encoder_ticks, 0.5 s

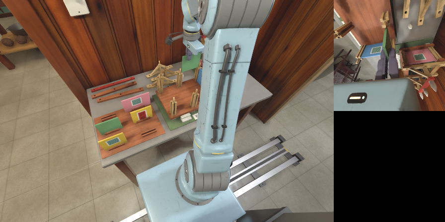R joints 22 20 -1 97 -20 74 47, 504 -183 208, 0 0 -100, 100 0 0, 4. Torso joints 421. Base. Camera 6 154 610, 53 -24 -81, -42 -91 0
2298,2274,2041,3155,1817,2888,2582,4,421,0,0,2048

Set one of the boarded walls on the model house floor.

2298,2278,2040,3163,1822,2873,2587,0,421,0,0,2048
